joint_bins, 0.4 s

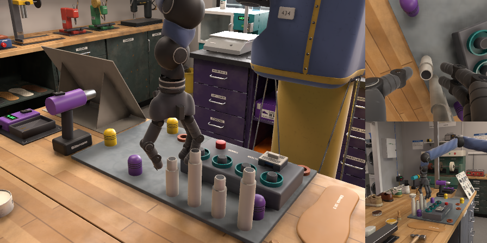R joints 107 14 -119 84 -67 18 4, 860 -21 997, 0 -1 -100, -91 42 -1, 52, tips 0 -38 177, 15 37 178, -15 36 178. Torso joints 756. Base. Camera 1459 473 1428, -73 -56 -39, -61 79 0

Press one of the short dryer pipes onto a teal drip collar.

120 127 126 126 132 121 128 65 128 135 126 128 123 127 128 123 127 128 128 128 128
